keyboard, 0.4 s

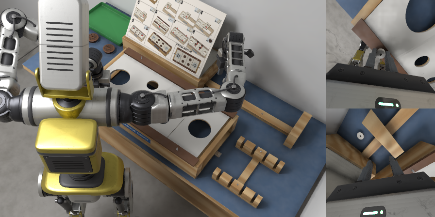R 297 1222 1048, -5 100 -3, 36 -1 -93, 47. L -223 1229 951, 0 100 0, 100 0 0, 25. Base. Camera 2208, 3 81 58, 100 -3 0

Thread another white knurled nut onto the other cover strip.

R> d13 f4 w29 e16 l1 L> x15
